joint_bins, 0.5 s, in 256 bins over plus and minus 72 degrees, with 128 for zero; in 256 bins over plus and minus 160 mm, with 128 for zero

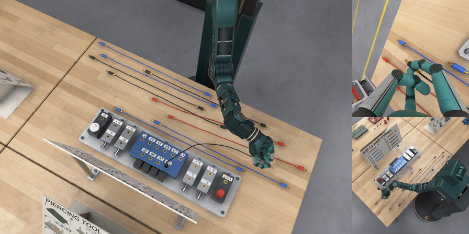R joints -34 22 84 60 -58 115, 465 423 75, 13 57 -81, -3 -82 -57, 20, tips 0 29 104, 9 5 151, -12 7 153. Torso joints 670. Base. Camera 975 245 1233, -40 -19 -90, -46 89 2

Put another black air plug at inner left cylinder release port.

134 132 155 103 75 102 8 128 128 128 128 128 128 128 128 128 128 128 128 128
